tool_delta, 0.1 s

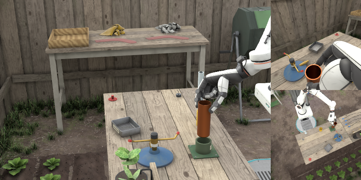R 270 676 1456, -45 80 -40, -67 0 74, 29, tips 21 31 176, 21 100 177, 9 64 89, -14 61 79, -31 59 72. Base. Camera 890, -1 38 93, 100 3 0

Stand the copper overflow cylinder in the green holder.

R500500501500500500485t502524495i504477494m500500500r500500500l501500500 B500500500
